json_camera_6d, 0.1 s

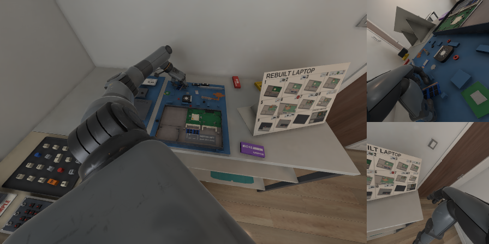R 555 46 253, 0 58 82, 74 -55 39, 96, tips 17 -13 122, 29 106 123, 6 107 125, -18 107 121. L -20 -241 838, 13 47 87, -96 -17 23, 22, tips 17 -20 107, 26 -73 109, 6 -44 75, -13 -40 66. Base. Head 48 55. Camera 552, 0 -58 -82
{"right": {"position": [0.555, 0.046, 0.253], "rotation": [-0.676, -0.602, 0.426, 0.737, -0.551, 0.391], "gripper": 0.096, "thumb": [0.017, -0.013, 0.122], "index": [0.029, 0.106, 0.123], "middle": [0.006, 0.107, 0.125], "ring": [-0.018, 0.107, 0.121]}, "left": {"position": [-0.020, -0.241, 0.838], "rotation": [-0.256, 0.867, -0.428, -0.959, -0.170, 0.228], "gripper": 0.022, "thumb": [0.017, -0.020, 0.107], "index": [0.026, -0.073, 0.109], "middle": [0.006, -0.044, 0.075], "ring": [-0.013, -0.040, 0.066]}, "base": [0.000, 0.000, 0.000], "head": [0.829, 0.954]}

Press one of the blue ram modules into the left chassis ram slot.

{"right": {"position": [0.555, 0.046, 0.254], "rotation": [-0.676, -0.601, 0.426, 0.737, -0.551, 0.391], "gripper": 0.096, "thumb": [0.017, -0.013, 0.122], "index": [0.029, 0.106, 0.124], "middle": [0.006, 0.107, 0.125], "ring": [-0.018, 0.107, 0.121]}, "left": {"position": [-0.020, -0.240, 0.840], "rotation": [-0.257, 0.866, -0.429, -0.958, -0.171, 0.229], "gripper": 0.018, "thumb": [0.017, -0.024, 0.107], "index": [0.026, -0.069, 0.109], "middle": [0.006, -0.044, 0.075], "ring": [-0.013, -0.040, 0.066]}, "base": [0.000, 0.000, 0.000], "head": [0.828, 0.954]}
